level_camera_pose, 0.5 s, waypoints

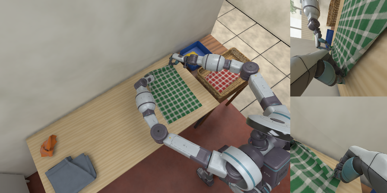R 195 1466 1058, -42 91 6, -64 -34 69, 0, tips 21 49 153, 31 63 155, 7 60 154. L -43 1459 888, -30 74 60, -90 -1 -44, 0, tips 20 -47 154, 30 -62 155, 6 -63 156. Base. Camera 1500, -3 90 43, 100 4 0
R549867515458591506436466569000t500500500i500500500m500500500 L489865472470574560410499456000t500500500i500500500m500500500 B500500500

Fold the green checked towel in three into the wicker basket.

R549866516458591506436466569060t500469500i499536499m498537500 L486865471470574560410499455040t501519499i500475500m500476498
